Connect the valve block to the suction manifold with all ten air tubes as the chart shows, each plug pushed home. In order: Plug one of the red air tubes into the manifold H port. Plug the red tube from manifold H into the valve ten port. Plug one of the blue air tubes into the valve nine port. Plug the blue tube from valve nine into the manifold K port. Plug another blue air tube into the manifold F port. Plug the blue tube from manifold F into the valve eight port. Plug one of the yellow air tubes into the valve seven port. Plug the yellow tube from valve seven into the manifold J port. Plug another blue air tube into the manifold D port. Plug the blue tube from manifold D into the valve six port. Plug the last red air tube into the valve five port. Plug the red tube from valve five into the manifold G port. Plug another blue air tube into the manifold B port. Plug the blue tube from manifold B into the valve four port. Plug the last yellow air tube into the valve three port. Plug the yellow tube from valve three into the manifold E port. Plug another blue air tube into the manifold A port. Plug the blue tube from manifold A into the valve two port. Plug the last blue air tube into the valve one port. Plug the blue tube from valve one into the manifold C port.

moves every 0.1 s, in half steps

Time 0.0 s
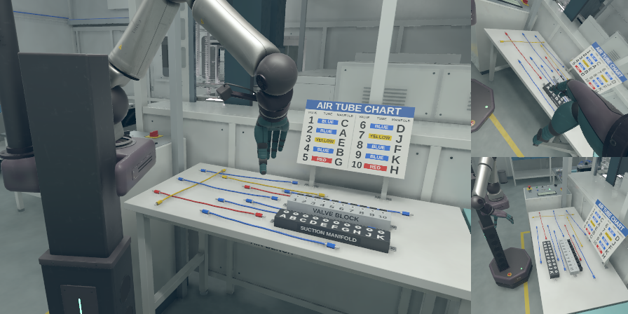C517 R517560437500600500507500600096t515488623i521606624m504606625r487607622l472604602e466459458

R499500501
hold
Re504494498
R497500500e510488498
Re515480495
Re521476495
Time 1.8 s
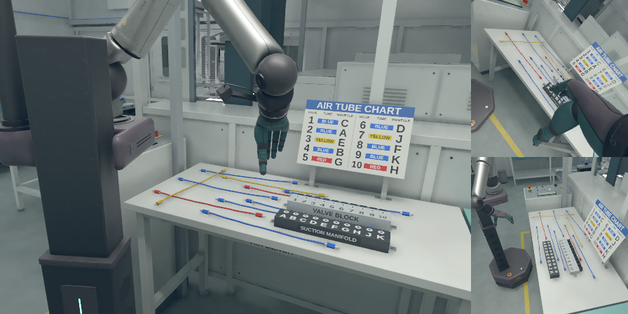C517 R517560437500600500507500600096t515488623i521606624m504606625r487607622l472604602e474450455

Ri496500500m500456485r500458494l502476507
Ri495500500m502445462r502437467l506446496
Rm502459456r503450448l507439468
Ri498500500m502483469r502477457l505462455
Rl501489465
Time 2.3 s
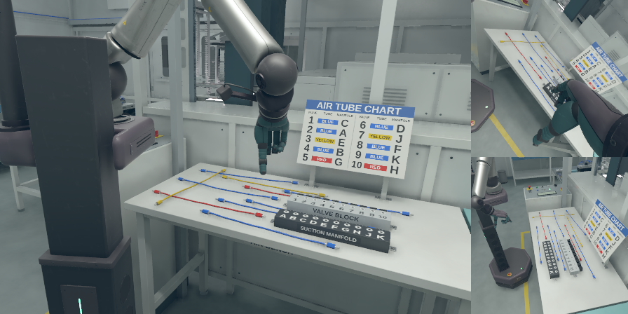C517 R517560437500600500507500600071t515488623i516604624m506544581r490540575l479538577e473450455

Rm500499494l500500486
Rt500501500i500499500m500500496r500501495l500501494
R499494501t500512501i500489501m500500497
R499486501t500514501i500488501
R499484501t500513499i500485495
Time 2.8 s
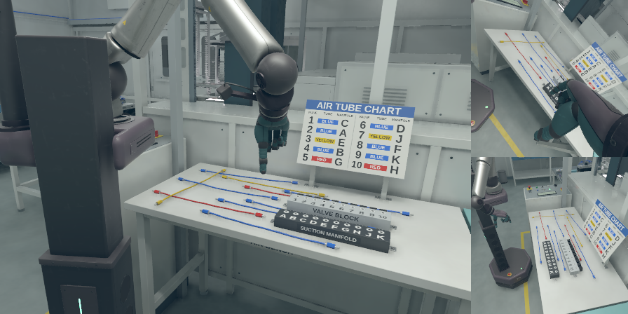C517 R517559437500600500507500600061t515495624i516598625m506544575r490540567l478539560e473449456

Rt500511493i500486488
Rt500513485i500487483
R497498500t501511485i501490488
Rt501511489i501490494
Rt501510495i501490499
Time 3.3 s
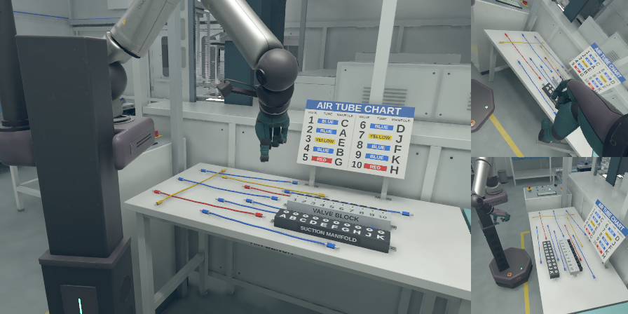C517 R517558437500600500507500600029t516515609i516576608m506544575r490540566l478539560e472449456

Ri501495500
Rt500503499i500497500
R496498502
hold
Rt500503500i500499500
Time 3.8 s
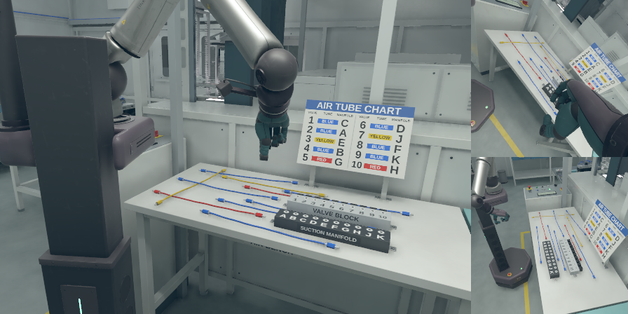C517 R517558437500600500507500600017t516523606i517568608m506544575r490540566l478539560e472449456

Ri501496499m500500499r500500499l501500499
Rt501502500i500499500m501500500
Rt501503499i501495498m500500499r500500499
Rt501500500i500501500m500500501r500500501 B501499499
Rr500500501 B506494491
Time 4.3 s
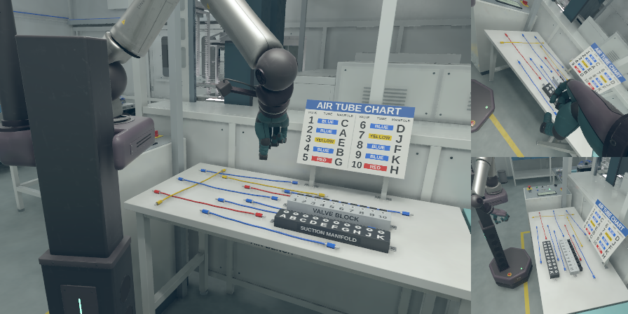C517 R517558437500600500507500600011t517527606i518565606m506544574r490540566l479539559e472449456

Rt500499501i499503501 B515485478
B525475464
B534465452
B540458443
B542455438
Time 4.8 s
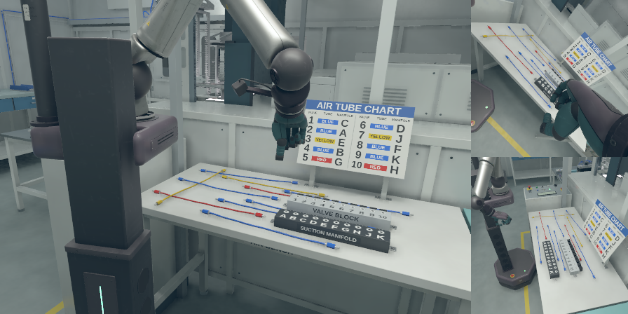C517 R529557435500600500521500598014t517526607i517568607m506544575r490540566l479539559e488448460

B542455437
B540457439
B536461445
B530469456
B522478469
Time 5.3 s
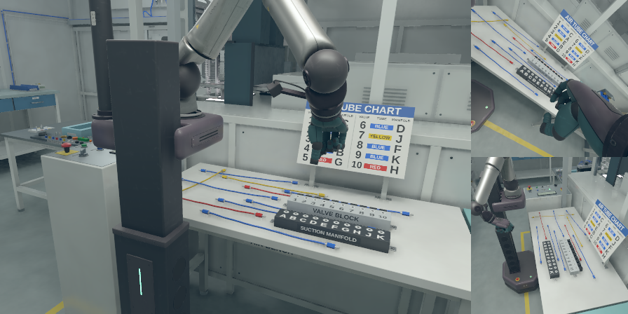C517 R547558430500600500539500592014t517526607i517568607m506544575r490540566l479539559e513449462

B511489484
hold
hold
hold
hold
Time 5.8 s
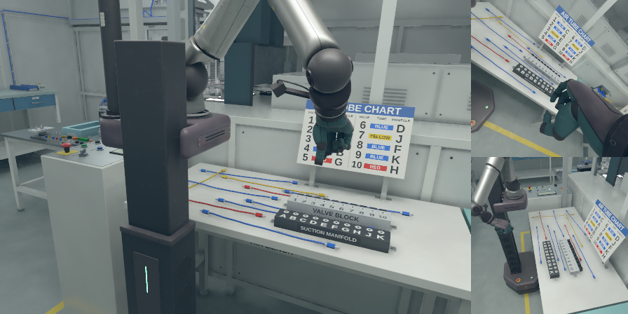C517 R550557427500600500543500590014t517526607i517568607m506544575r490540566l479539559e516448462

hold
hold
hold
hold
hold
R500504504499500504500
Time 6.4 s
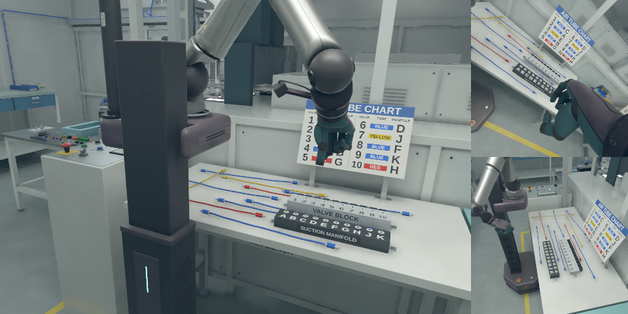C517 R550558428500600500543500590014t517526607i517568607m506544575r490540566l479539559e516449462

R501510509497502507500
R502520516495504513500
R503528520493504519500
R505536526489506523500
R505542530485506528500e527512530
